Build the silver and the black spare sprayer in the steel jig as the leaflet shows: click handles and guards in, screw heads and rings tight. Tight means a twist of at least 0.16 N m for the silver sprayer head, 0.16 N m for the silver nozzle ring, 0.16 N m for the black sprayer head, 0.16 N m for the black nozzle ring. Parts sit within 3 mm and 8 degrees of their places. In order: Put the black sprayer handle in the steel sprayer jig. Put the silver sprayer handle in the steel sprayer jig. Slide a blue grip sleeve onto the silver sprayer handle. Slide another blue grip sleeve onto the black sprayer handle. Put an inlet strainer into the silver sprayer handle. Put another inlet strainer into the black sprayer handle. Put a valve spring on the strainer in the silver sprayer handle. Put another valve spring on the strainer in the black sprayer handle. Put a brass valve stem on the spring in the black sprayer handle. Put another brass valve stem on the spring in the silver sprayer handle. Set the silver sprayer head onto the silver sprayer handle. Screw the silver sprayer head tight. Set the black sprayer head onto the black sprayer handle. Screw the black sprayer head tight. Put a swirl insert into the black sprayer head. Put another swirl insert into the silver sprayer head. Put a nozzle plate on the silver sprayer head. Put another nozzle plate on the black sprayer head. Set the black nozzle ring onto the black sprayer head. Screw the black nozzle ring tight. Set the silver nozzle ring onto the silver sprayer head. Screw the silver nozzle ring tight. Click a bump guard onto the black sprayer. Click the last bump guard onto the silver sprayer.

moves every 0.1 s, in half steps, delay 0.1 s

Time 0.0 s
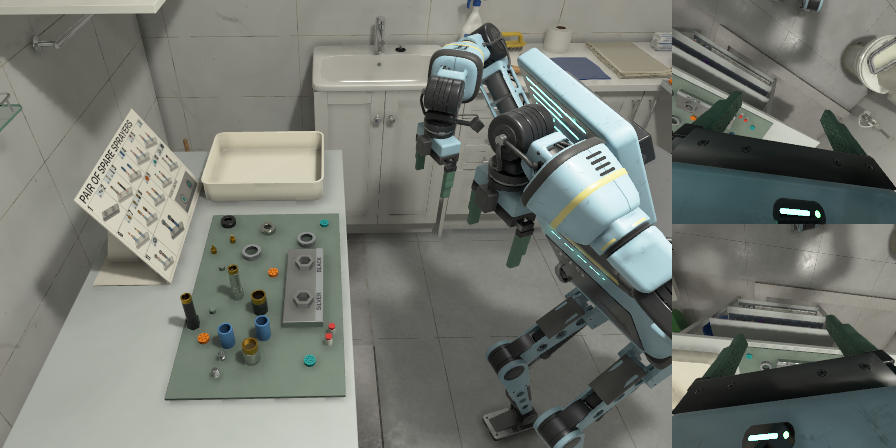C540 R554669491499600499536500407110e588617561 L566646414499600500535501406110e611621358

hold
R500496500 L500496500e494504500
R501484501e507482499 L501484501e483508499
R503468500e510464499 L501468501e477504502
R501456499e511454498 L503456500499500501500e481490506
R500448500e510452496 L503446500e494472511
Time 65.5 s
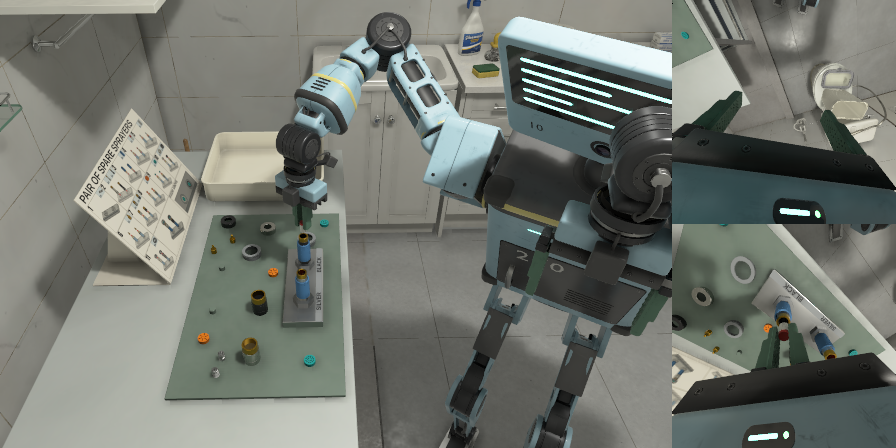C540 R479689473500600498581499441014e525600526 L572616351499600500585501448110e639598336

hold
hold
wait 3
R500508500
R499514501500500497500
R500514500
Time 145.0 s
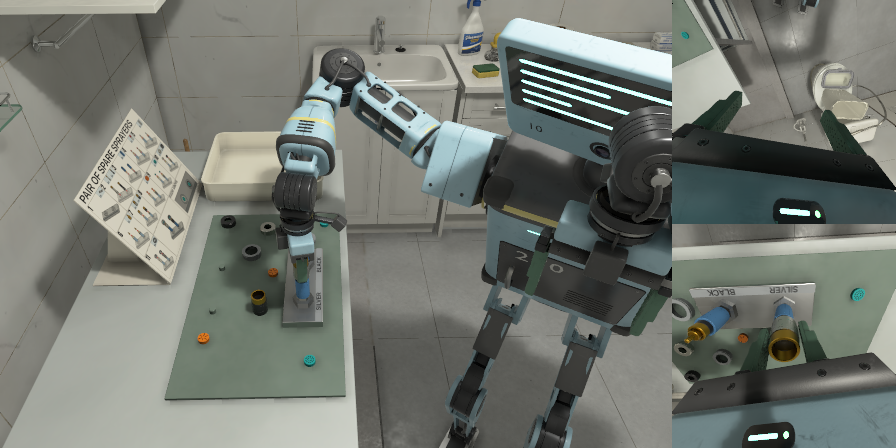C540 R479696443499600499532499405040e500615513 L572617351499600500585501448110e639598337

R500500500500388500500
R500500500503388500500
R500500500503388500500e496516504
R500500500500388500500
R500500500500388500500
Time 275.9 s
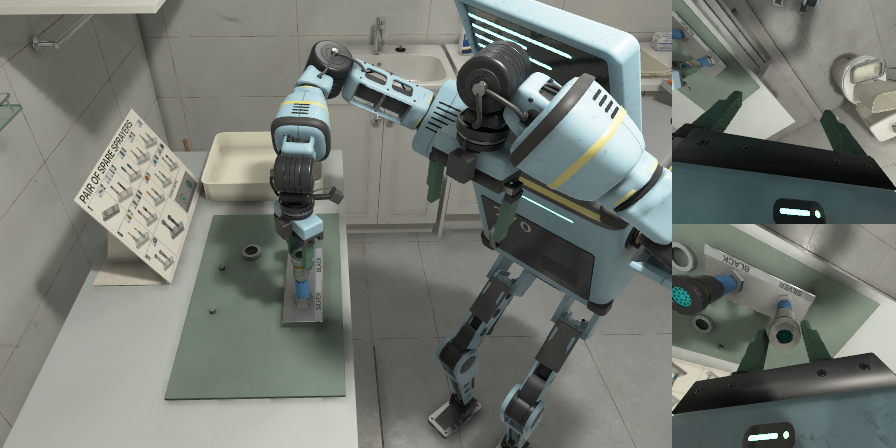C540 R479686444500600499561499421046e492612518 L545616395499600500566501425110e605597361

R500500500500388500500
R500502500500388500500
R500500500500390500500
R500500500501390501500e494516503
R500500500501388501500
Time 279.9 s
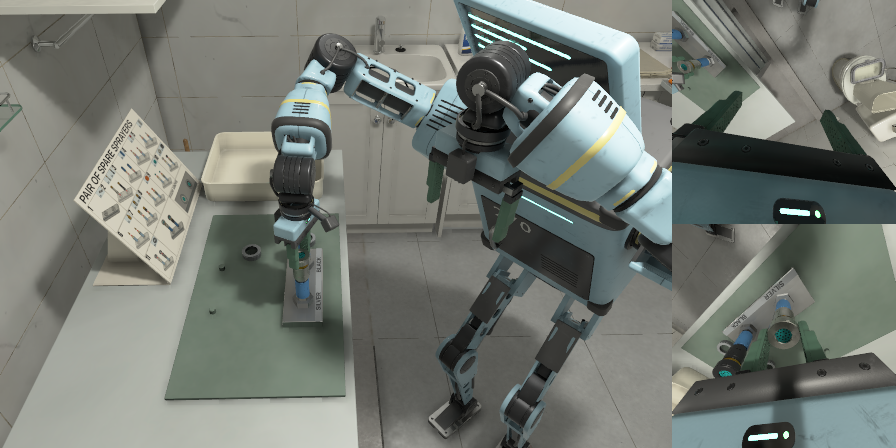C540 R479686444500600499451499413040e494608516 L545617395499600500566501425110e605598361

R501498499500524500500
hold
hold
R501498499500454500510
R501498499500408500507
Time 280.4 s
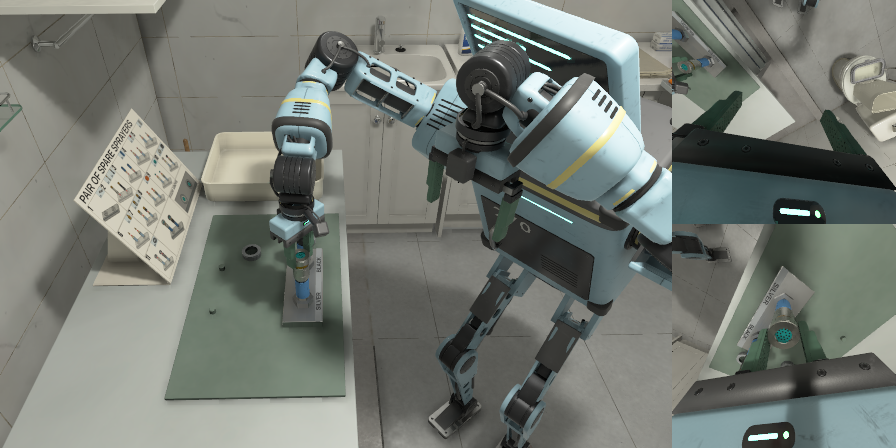C540 R479686444500600499438499422040e495606515 L545616395499600500566501425110e605598361

R503498500500388500500
R500502503501386499500
R499502501501388499500
R500500500500388500500
R500500500500388500500e491522508
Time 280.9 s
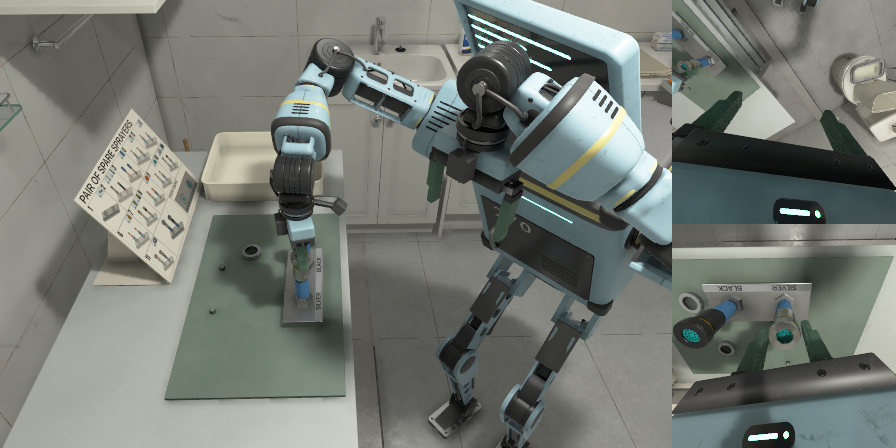C540 R479686444500600499534499406047e493611517 L545617395499600500566501425110e605598361

R500500500500390500500
R500502500500390500500
R500502500501388501500
R500500500501388501500
R500500500501388499500e496514504
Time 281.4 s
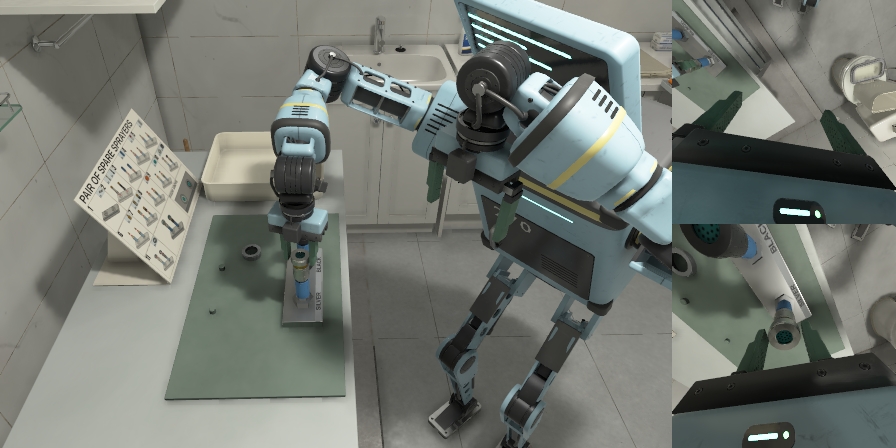C540 R479686444499600499598501482047e491615519 L545617395499600500566501425110e605598361

R500500500501388499500
R500502500500388500500
R500500500500388500500e496514504
R501500501500388500500
R500500500500388500500
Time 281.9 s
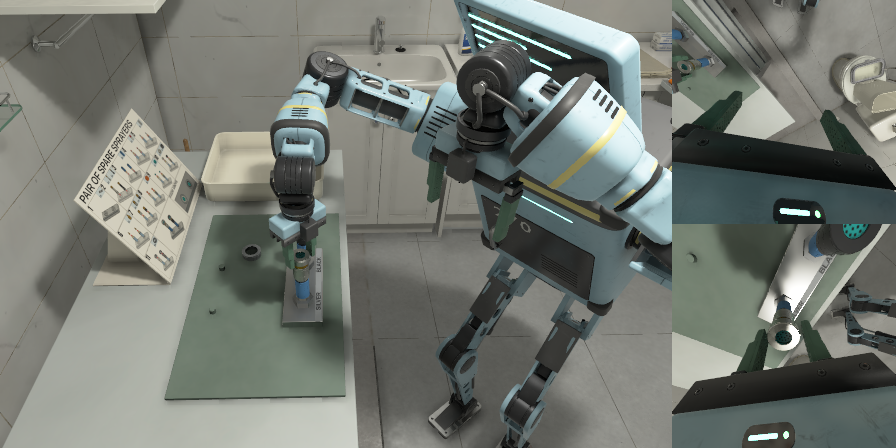C540 R479686444500600499565501576047e490618519 L545616395499600500566501425110e605598361

R500500500500388500500
R500500500500390500500e496516501
R500500500500390500500
R500502500500388500500
R501500499500386500500
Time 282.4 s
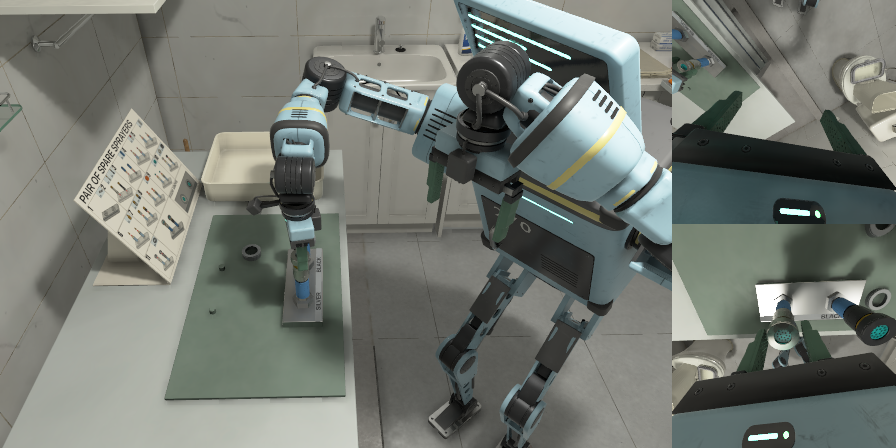C540 R479686444500600499468501595047e489622520 L545617395499600500566501425110e605598361

R500500500500388500500
R500500500500404500489e497512503
R500500500500480500500
R500500500500564500500
R500500500500604500500
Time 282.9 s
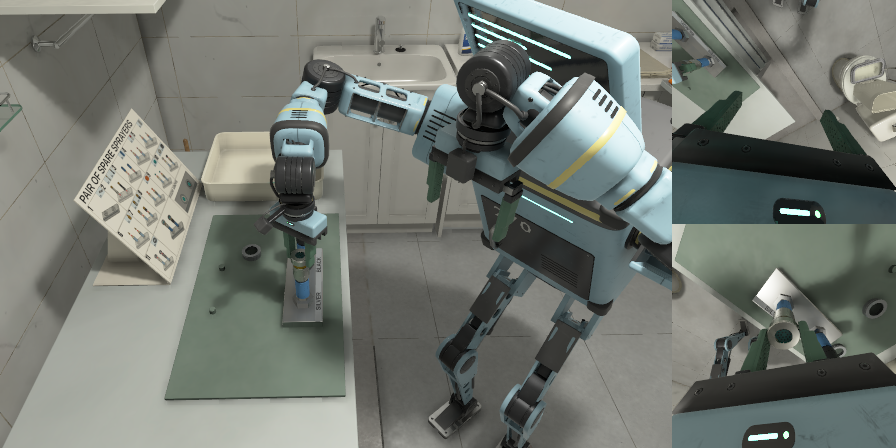C540 R479686444500600498417501555040e489623520 L545616395499600500566501425110e605598361

R500500500500612500500e501494499
R500500500500612500495
R499500501500612500500
R499500501501612501500
R499500501501612501500e502492496
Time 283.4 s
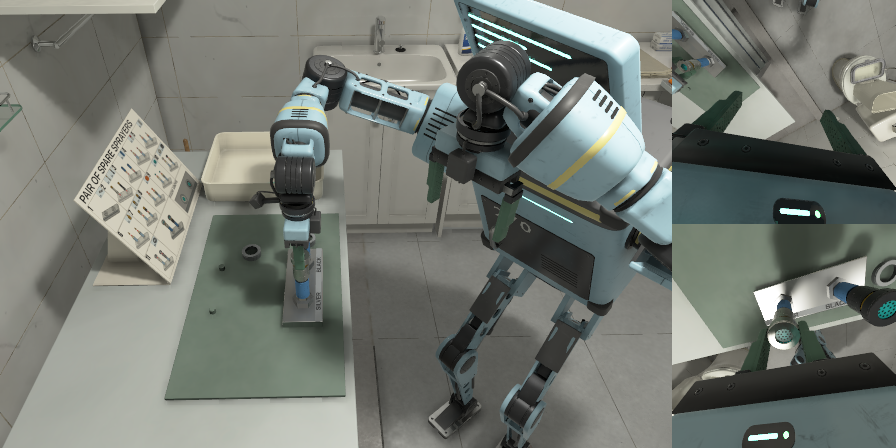C540 R480686443500600498512502599039e490621520 L545617395499600500566501425110e605598361

R499500501500612500500
R499500501500612500500
R499500501500612500500
R500500503500612500500
R500500503500612500500e503492497
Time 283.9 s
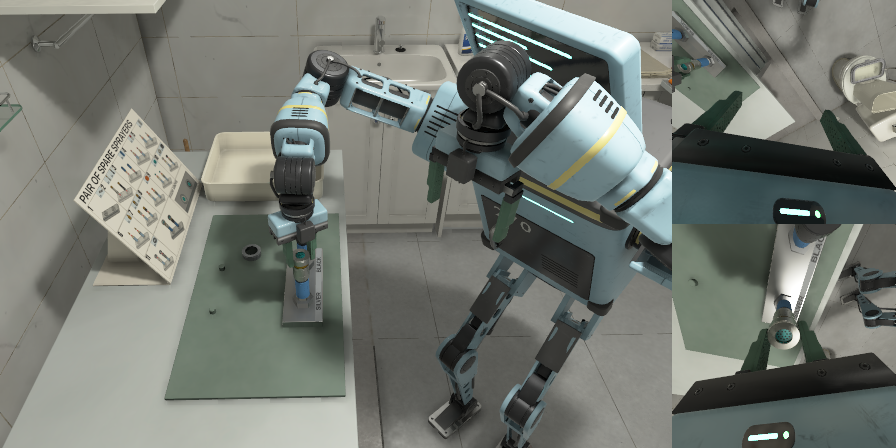C540 R479686443500600498592501540039e490618519 L545617395499600500566501425110e605597361

R500500503500612500500
R500500503500612500500
R500500503500612500500
R500500503500614500500e504488499
R500500503500612500500
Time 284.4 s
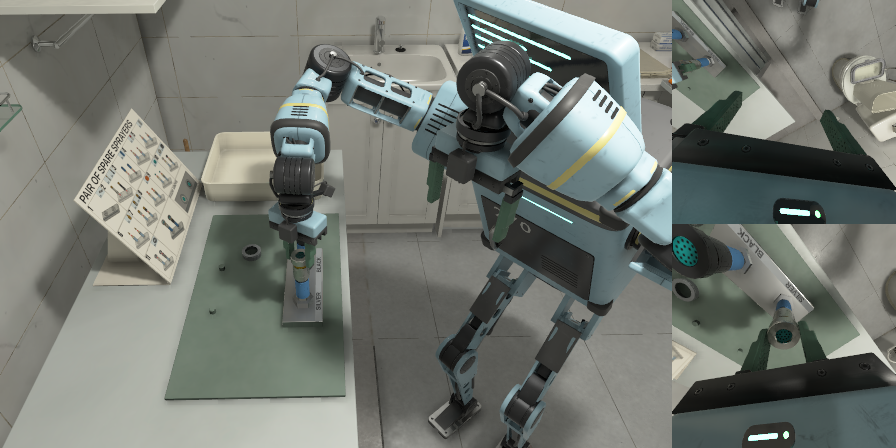C540 R479686443500600498580499441039e492614518 L545617395499600500566501425110e605598361

R501500501500612500500
R501498501501612501500
R501498501500612500500e506486495
R501498501500612500500
R501498501500612500500
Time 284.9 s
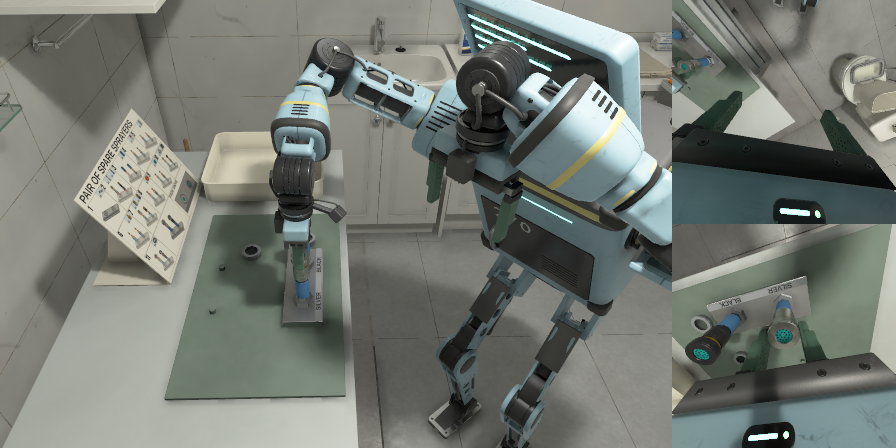C540 R479686444500600499500499400039e493610517 L545617395499600500566501425110e605598361

R501498501500604500500
R500498500501566501500
hold
hold
hold
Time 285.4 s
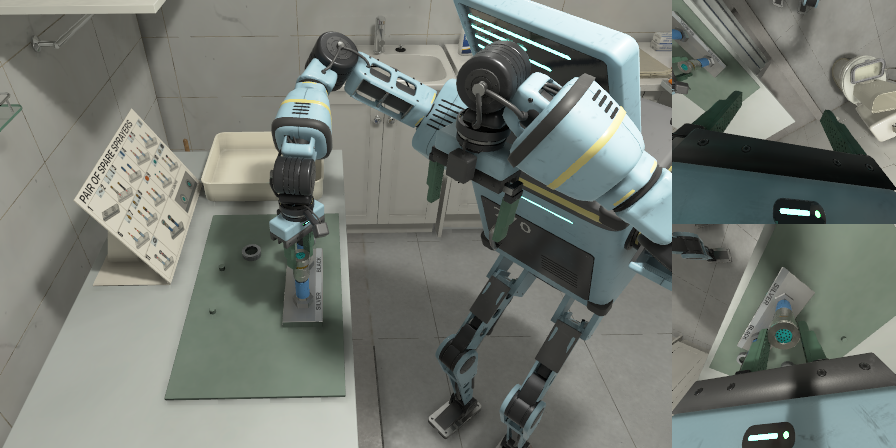C540 R479687444500600499435499424039e495606515 L545617395499600500566501425110e605598361

hold
hold
R501496499
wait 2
R500496500500454500510
R500496500500408500507
R501496499500390500500
R501502501500388500500e490524509
R501502501500388500500
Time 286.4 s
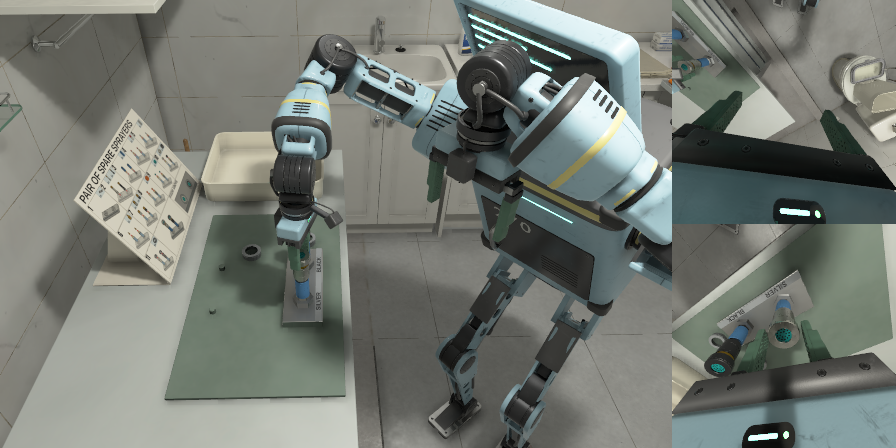C540 R479686443500600499483499402046e494609516 L545616395499600500566501425110e605598361

R499502501500388500500
R500500500503388500500
R500500500503388500500
R500502500500388500500e493520507
R500502500499388499500
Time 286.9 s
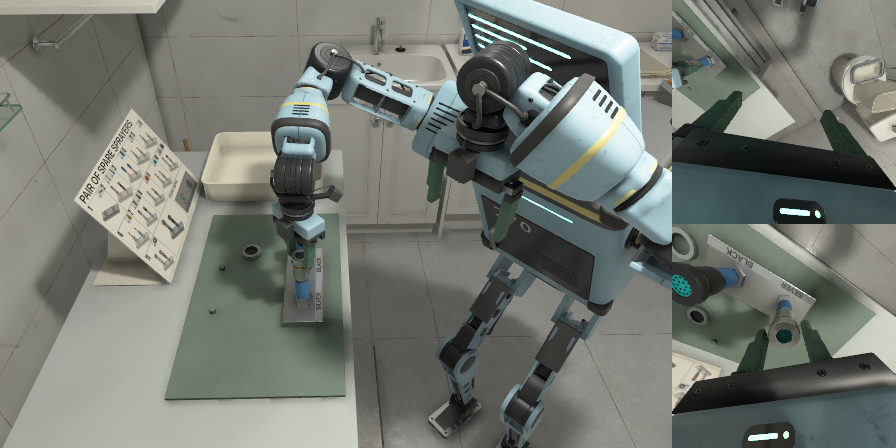C540 R479686444499600499576500435046e492613518 L545617395499600500566501425110e605598361

R500500500500388500500
R500500500500388500500
R500500500500388500500e496516504
R500500500501388501500
R500500500501388501500
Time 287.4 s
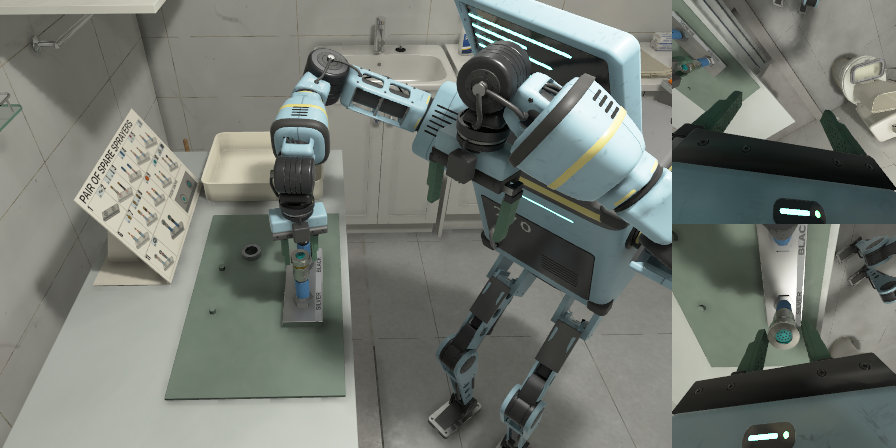C540 R479686444500600498594501533046e490617519 L545617395499600500566501425110e605598361

R500500500501388499500
R501500501501390499500e496514501
R500500500500388500500
R500500500500388500500
R500500500500388500500
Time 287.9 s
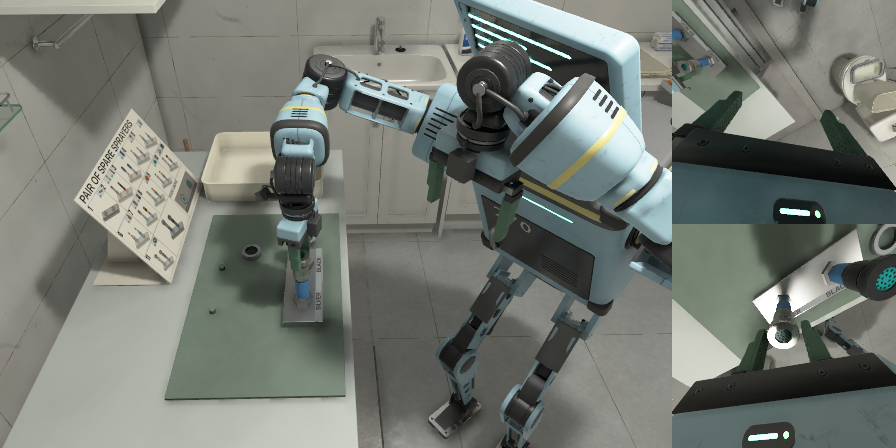C540 R479686444500600499519501598046e490620520 L545616395499600500566501425110e605598361

R500500500500388500500e497512503
R500502500500388500500
R500500500500388500500
R500500500501402499489
R500500500500480500500e499506501
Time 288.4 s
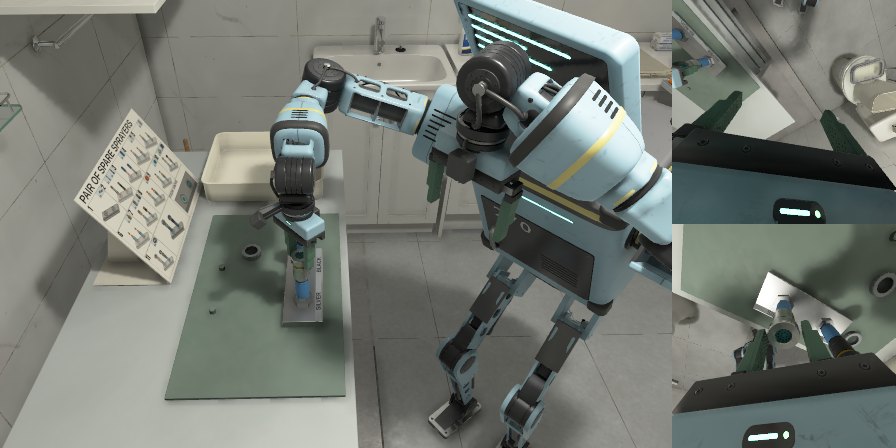C540 R479686444499600499432501574046e489623520 L545617395499600500566501425110e605598361

R500500500500564500500
R500500500500604500500
R500500500500612500500
R500500500499614501495e501494499
R500500500499614501500
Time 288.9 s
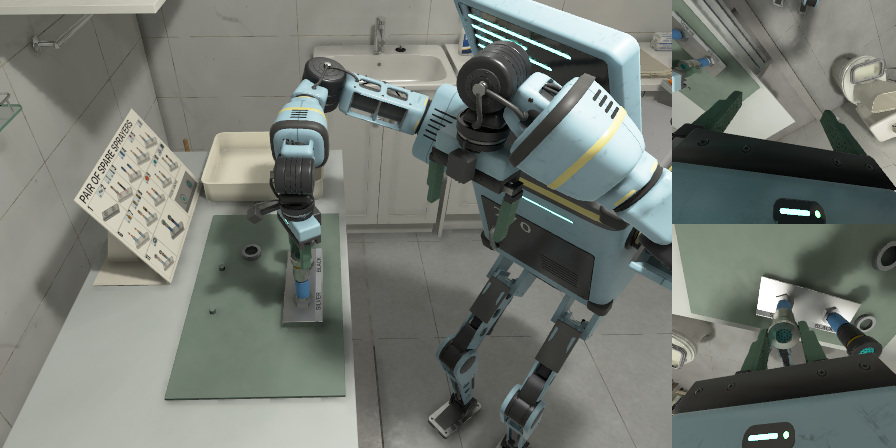C540 R479686444500600499461501592039e489621520 L545616395499600500566501425110e605598361

R500500500500612500500
R500500500500612500500e501494499
R499500501500612500500
R499500501500612500500
R499500501501612501500
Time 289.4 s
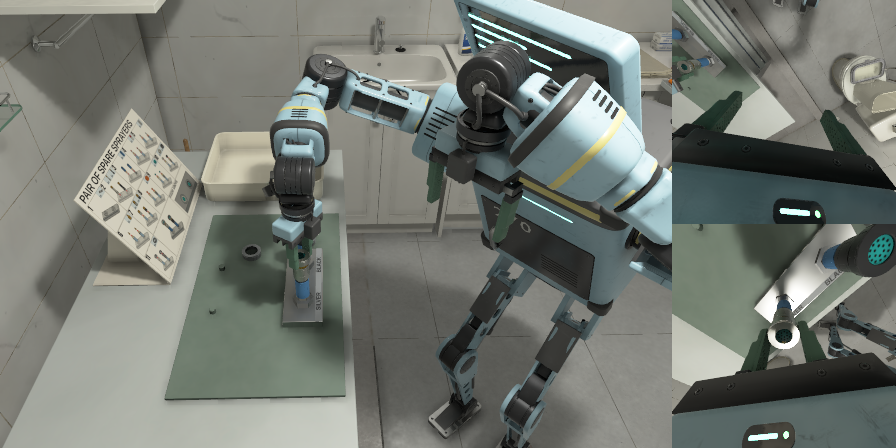C540 R479686443500600499560501580039e490620519 L545617395499600500566501425110e605598361

R499500501501612501500
R499500501501612501500e503492500
R500500503501612501500
R500500503501612501500
R500500503501612501500
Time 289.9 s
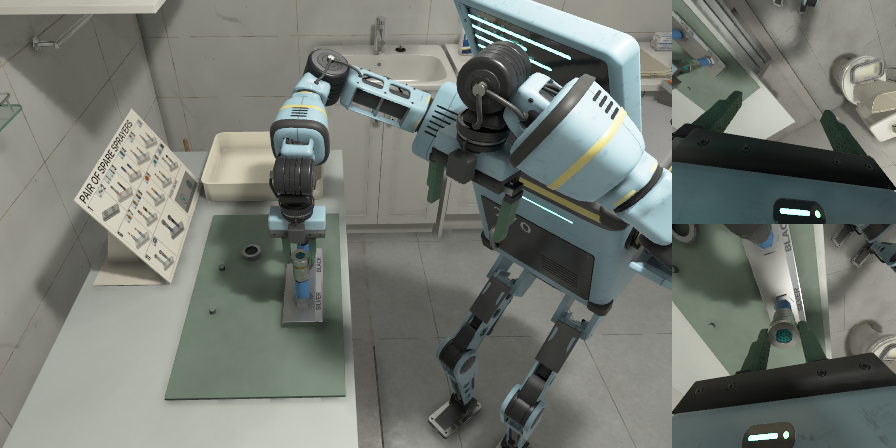C540 R479686443500600499599500489039e491617519 L545617395499600500566501425110e605598361

R500500503501612501500
R501500501501612501500e504486496
R501498501501612501500
R501498501501612501500
R501498501501612501500
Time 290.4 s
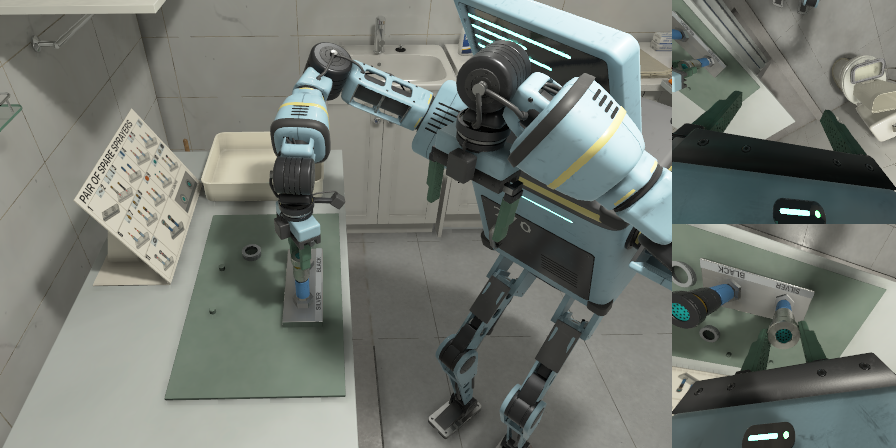C540 R479686443500600499540499408039e492612518 L545616395499600500566501425110e605597361

R501498501501612501500
R500498500501612501500e507484493
R500498500500604500500
R500498500500566500500
hold
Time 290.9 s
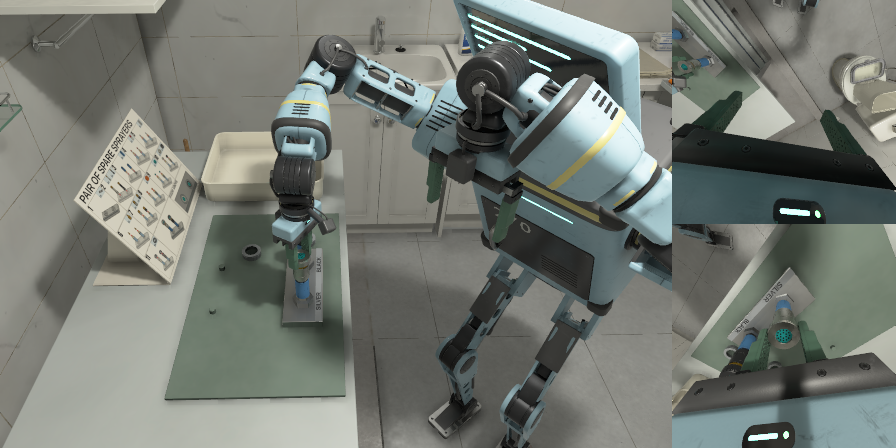C540 R479687444500600499443499418039e494608516 L545617395499600500566500425110e605598361

hold
hold
R500498500500454500510
R500498500500408500507
R501500501501390501500
